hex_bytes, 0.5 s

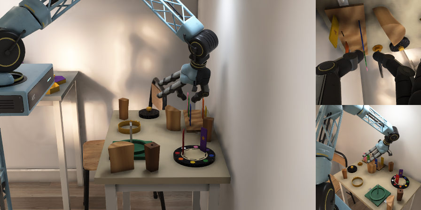R 124 525 1544, -12 87 47, -98 -19 9, 18, tips 0 -22 175, 30 117 163, 0 20 178, -30 125 157. Camera 1462, 0 34 94, 100 1 0

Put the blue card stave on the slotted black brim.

85377E86C800800800E0F8008008008008287DE800800800800800800
